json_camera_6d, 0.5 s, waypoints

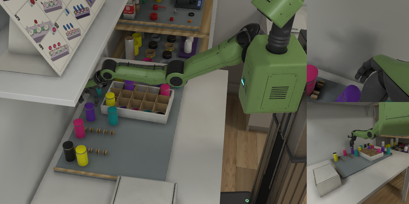R -295 -1 1780, -4 80 60, -92 -27 29, 59, tips 15 9 125, 23 83 126, 6 84 126, -10 40 66. Base. Camera 1293, 0 -75 -66
{"arm": {"position": [-0.295, -0.001, 1.780], "rotation": [-0.394, 0.539, -0.745, -0.918, -0.266, 0.294], "gripper": 0.059, "thumb": [0.015, 0.009, 0.125], "index": [0.023, 0.083, 0.126], "middle": [0.006, 0.084, 0.126], "ring": [-0.010, 0.040, 0.066]}, "base": [0.000, 0.000, 0.000]}

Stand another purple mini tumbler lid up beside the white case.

{"arm": {"position": [-0.295, 0.009, 1.791], "rotation": [-0.396, 0.538, -0.744, -0.917, -0.265, 0.297], "gripper": 0.052, "thumb": [0.015, 0.013, 0.125], "index": [0.023, 0.080, 0.126], "middle": [0.006, 0.078, 0.126], "ring": [-0.010, 0.040, 0.066]}, "base": [0.000, 0.000, 0.000]}
